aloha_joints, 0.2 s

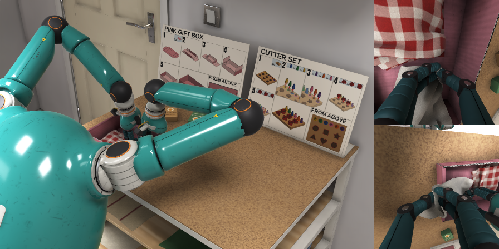R joints 129 76 -78 139 101 -73 7, 371 -105 98, 12 19 -97, 6 98 20, 0, tips 0 -8 146, 12 4 147, -12 3 148. L joints 151 45 -116 121 -90 55 101, 455 30 27, 28 -1 -96, 96 -5 28, 0, tips 0 7 146, 12 -1 146, -12 -5 147. Torso joints 346. Base. Camera -532 -822 897, 71 46 -53, 54 -84 0
[2.634, 0.784, -2.027, 2.112, -1.571, 0.952, 1.755, 0.00, 0.000, 0.007, 0.146, 0.012, -0.001, 0.146, -0.012, -0.005, 0.147, 2.248, 1.333, -1.367, 2.434, 1.767, -1.278, 0.114, 0.00, 0.000, -0.008, 0.146, 0.012, 0.004, 0.147, -0.012, 0.003, 0.148, 0.346, 0.000, 0.000, 0.000]

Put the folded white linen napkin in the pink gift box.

[2.631, 0.786, -2.023, 2.096, -1.560, 0.954, 1.734, 0.06, 0.000, 0.012, 0.145, 0.012, -0.011, 0.146, -0.012, -0.011, 0.146, 2.248, 1.333, -1.367, 2.434, 1.767, -1.278, 0.114, 0.00, 0.000, 0.012, 0.136, 0.012, -0.012, 0.139, -0.012, -0.013, 0.139, 0.346, 0.000, 0.000, 0.000]
